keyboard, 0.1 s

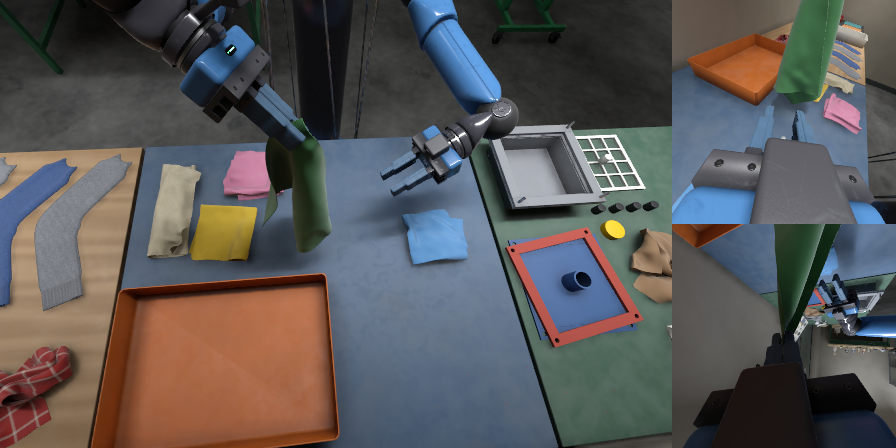R -37 311 252, 71 62 -33, 22 25 94, 6. L 138 506 305, -83 34 -43, -46 1 89, 29. Base. Camera 704, 5 92 39, 100 -6 0

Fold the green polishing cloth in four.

R> d1 i1 e2 l1 x6
